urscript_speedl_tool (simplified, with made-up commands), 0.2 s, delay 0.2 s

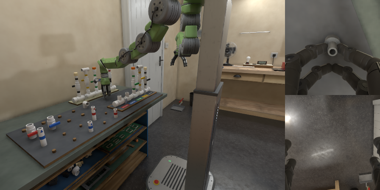R 355 169 1457, 0 100 0, -74 0 67, 126, tips 18 -74 147, 18 74 147, -18 74 147, -18 -74 147. L -300 366 1127, 0 100 0, -46 0 89, 10, tips 18 12 146, 18 -13 146, -18 -6 144, -18 6 144. Base. Camera 417, 0 31 95, 100 2 0

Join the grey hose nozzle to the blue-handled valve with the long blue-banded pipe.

right: speedl(in_tool([0.000, 0.000, 0.000, 0.00, 0.00, 0.00]), a=5)
right: rq_move(0)
right: set_thumb([0.000, 0.000, 0.000])
right: set_index([0.000, 0.000, 0.000])
right: set_middle([0.000, 0.000, 0.000])
right: set_ring([0.000, 0.000, 0.000])
left: speedl(in_tool([0.000, 0.002, -0.125, 0.00, 0.00, 0.00]), a=5)
left: rq_move(255)
left: set_thumb([0.000, 0.000, 0.000])
left: set_index([0.000, 0.000, 0.000])
left: set_middle([0.000, 0.000, 0.000])
left: set_ring([0.000, 0.000, 0.000])
set_base([0.000, 0.000, 0.00])
